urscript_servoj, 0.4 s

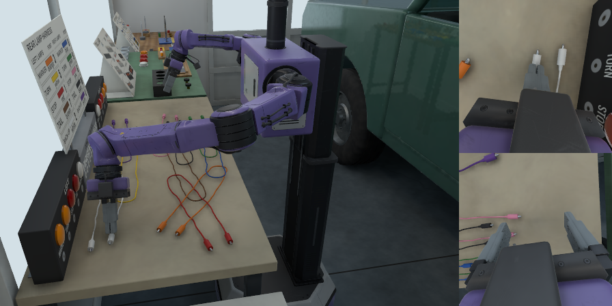R joints 106 110 83 136 -72 -92 54, 400 -410 120, 42 0 -91, 0 -100 0, 94. L joints 95 51 71 82 -75 -111 157, 574 418 25, 2 50 -86, 100 -5 0, 1. Torso joints 712. Base. Camera 423 1214 626, -16 -87 -46, -98 18 0
servoj([1.8547, 1.9196, 1.4399, 2.3650, -1.2547, -1.5997, 0.9386]) # right
rq_move(0) # right
servoj([1.6545, 0.8854, 1.2445, 1.4378, -1.3173, -1.9305, 2.7333]) # left
rq_move(251) # left
set_torso([0.712])
set_base([0.000, 0.000, 0.0000])

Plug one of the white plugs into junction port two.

servoj([1.8552, 1.9207, 1.4411, 2.3650, -1.2528, -1.6010, 0.9380]) # right
servoj([1.6732, 0.8929, 1.2701, 1.4698, -1.2944, -1.9809, 2.7414]) # left
rq_move(255) # left
set_base([0.000, 0.000, 0.0005])
